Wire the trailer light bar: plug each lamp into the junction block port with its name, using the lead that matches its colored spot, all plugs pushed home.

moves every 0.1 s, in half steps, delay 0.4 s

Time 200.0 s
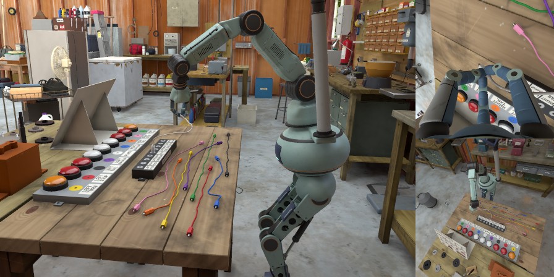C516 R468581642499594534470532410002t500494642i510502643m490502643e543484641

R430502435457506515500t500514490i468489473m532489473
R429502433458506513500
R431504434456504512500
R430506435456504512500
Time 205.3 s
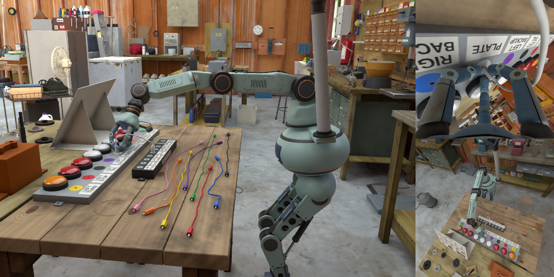C516 R412605589472578443464437431018t500484645i516508646m484509646e514545638

Rt500494502
Rt500493503
Rt500499502i496497500m504498500
Rt500501502
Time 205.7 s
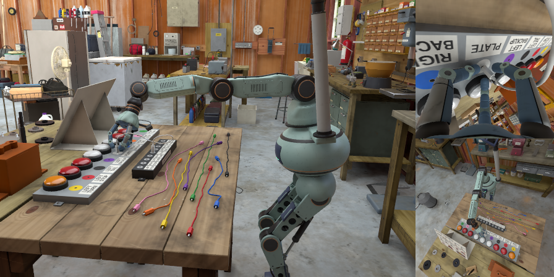C516 R412604589473580446463440429026t500481645i520512647m481511646e514553637

Rt500503501i496497500m504498500
Rt500504501i495497500m504498500
Rt500504500i495498500m504498500
Rt500504500i495498500m504497500
Rt500505500i500500499m500499500
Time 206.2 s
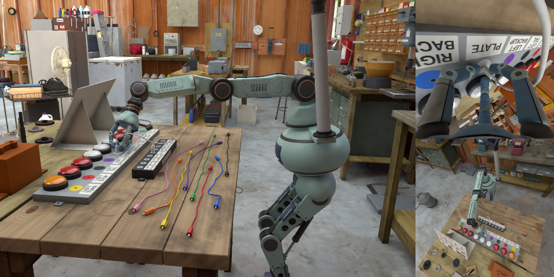C516 R412604589474580446463440429019t500484646i516509647m485509646e514553637

Rt500504500
Rt500505500m500501499
Rt500505500
Rt500505500
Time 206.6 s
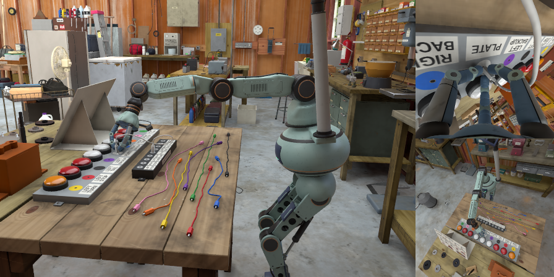C516 R412604589474580446463440429011t500489646i513507647m487507647e514553637

Rt500505500
Rt500505497i492496497m508496497
Rt500505497m508495497
Rt500505497i493496497
